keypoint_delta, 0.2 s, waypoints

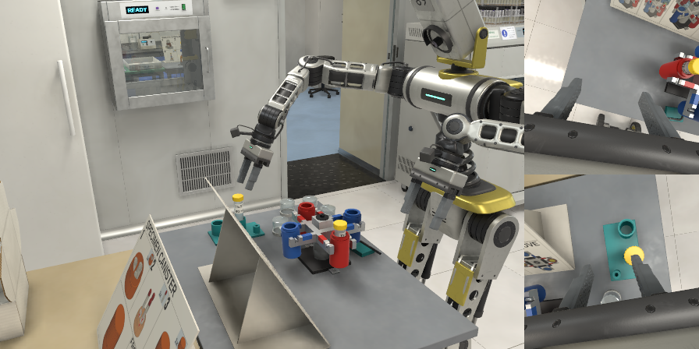R -68 543 1336, -39 90 -18, -42 0 91, 54. L 339 489 972, -38 91 -18, -44 -1 90, 80. Base. Camera 722, -1 36 93, 100 3 0

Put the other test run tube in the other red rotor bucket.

R473512523494500504502500508 L499499500501502500501501500 B500500500
